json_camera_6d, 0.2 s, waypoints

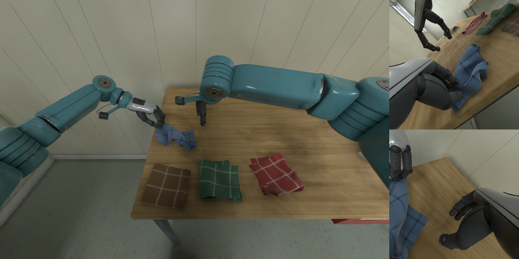R 25 -44 511, 0 71 70, -9 -70 71, 42, tips 15 18 124, 21 75 125, 5 76 125. L -156 -17 580, 27 68 69, -96 22 16, 0, tips 17 -45 122, 24 -58 125, 5 -58 125. Base. Head 0 45. Camera 1225, 0 -71 -71
{"right": {"position": [0.025, -0.044, 0.511], "rotation": [-0.996, 0.064, -0.059, -0.087, -0.701, 0.707], "gripper": 0.042, "thumb": [0.015, 0.018, 0.124], "index": [0.021, 0.075, 0.125], "middle": [0.005, 0.076, 0.125]}, "left": {"position": [-0.156, -0.017, 0.580], "rotation": [0.039, 0.703, -0.710, -0.963, 0.215, 0.160], "gripper": 0.000, "thumb": [0.017, -0.045, 0.122], "index": [0.024, -0.058, 0.125], "middle": [0.005, -0.058, 0.125]}, "base": [0.000, 0.000, 0.000], "head": [0.000, 0.784]}

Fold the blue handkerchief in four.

{"right": {"position": [0.007, -0.038, 0.515], "rotation": [-0.996, 0.064, -0.063, -0.090, -0.704, 0.704], "gripper": 0.042, "thumb": [0.015, 0.018, 0.124], "index": [0.021, 0.075, 0.125], "middle": [0.005, 0.076, 0.125]}, "left": {"position": [-0.156, -0.017, 0.581], "rotation": [0.039, 0.703, -0.710, -0.963, 0.216, 0.161], "gripper": 0.000, "thumb": [0.020, -0.073, 0.106], "index": [0.019, -0.036, 0.114], "middle": [0.005, -0.045, 0.119]}, "base": [0.000, 0.000, 0.000], "head": [-0.001, 0.785]}
